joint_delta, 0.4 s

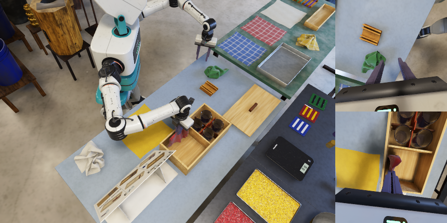R joints 106 73 -102 106 -85 92 -19, 417 -390 153, -1 0 -100, 77 -63 0, 3. L joints 105 31 -107 79 105 -85 -53, 538 182 158, 0 0 -100, -99 15 0, 52. Torso joints 370. Base. Camera 374 -951 1211, -2 54 -84, 100 9 4

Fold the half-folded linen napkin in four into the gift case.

R475488494447512482464497
